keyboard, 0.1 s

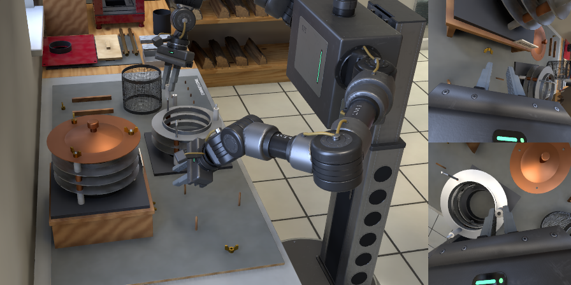R -115 818 1631, -20 93 -32, -85 0 53, 15. L -64 881 1244, -58 71 40, -5 -52 85, 30. Base. Camera 1019, 2 53 85, 100 -3 0

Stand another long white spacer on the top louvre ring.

R> f4 x15
